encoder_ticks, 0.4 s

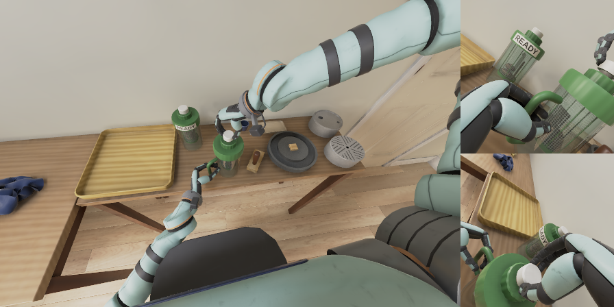R joints 123 65 -116 127 83 -32 55, 420 -81 215, 0 0 -100, 63 77 0, 27, tips 13 19 104, 17 59 105, 3 59 105. L joints -3 13 -42 116 -31 -23 133, 385 -32 88, 38 -92 -9, -92 -38 0, 4, tips 12 -31 104, 18 -47 105, 3 -48 105. Torso joints 266. Base. Camera 119 -17 562, 55 -13 -82, -21 -98 2
3444,2782,727,3493,2997,1686,2673,27,13,19,104,17,59,105,3,59,105,2018,2194,1572,3369,1694,1786,3562,4,12,-31,104,18,-47,105,3,-48,105,266,0,0,2048

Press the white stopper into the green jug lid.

3424,2778,731,3495,2961,1685,2698,13,14,35,100,17,49,102,4,54,103,2018,2194,1572,3369,1694,1786,3562,4,12,-31,104,18,-47,105,3,-48,105,266,0,0,2048
